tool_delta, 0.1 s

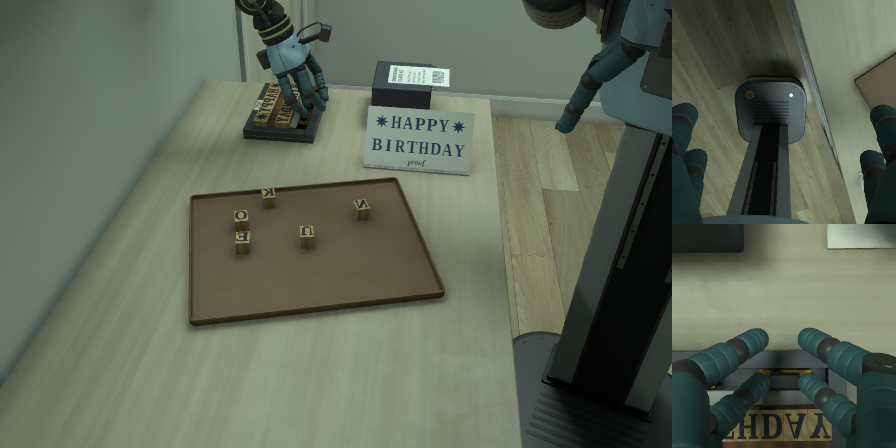R -39 574 1100, 42 91 -5, -13 0 -99, 19, tips 19 -18 131, 19 17 131, -19 18 131, -19 -18 131. L 285 303 535, 0 100 0, -88 0 47, 112, tips 19 66 131, 19 -66 131, -19 -66 131, -19 66 131. Base. Camera 629, 0 61 79, 100 -1 0

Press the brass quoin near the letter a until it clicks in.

R506500487500500500551t500471500i500530500m500529500r500471500 L500500500500500500500 B500500500
